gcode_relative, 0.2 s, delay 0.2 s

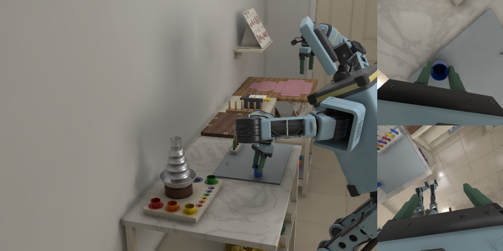R 387 -302 1196, 0 1 -100, 0 -100 -1, 110. L 385 243 857, 14 21 -97, 80 -60 -1, 39. Base. Camera -383 1779 1676, 56 -76 -34, -81 -58 -4

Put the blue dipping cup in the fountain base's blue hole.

T2 G91 G1 X29.8 Y27.9 Z9.5 A0.0 B-0.1 C-4.4 S33.9
